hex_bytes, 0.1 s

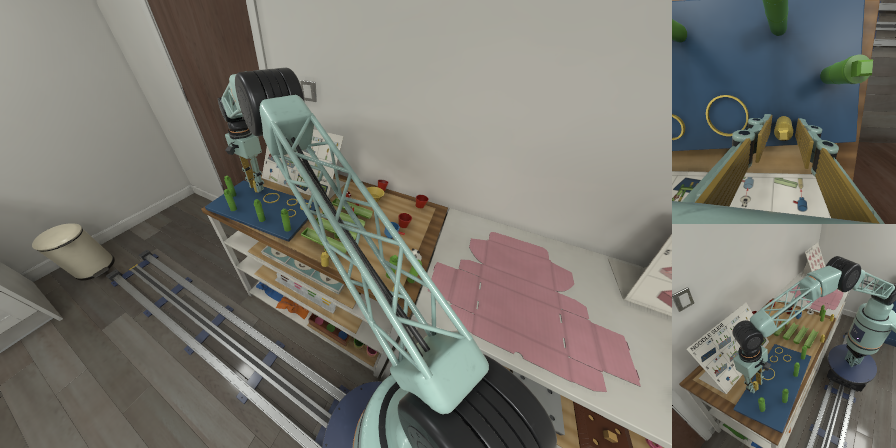R -387 599 920, 1 100 0, -80 0 60, 44. Base. Head -20 43. Camera 666, 0 68 73, 100 0 0

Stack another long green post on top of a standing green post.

7FF80076D800800800C0A800800800800800
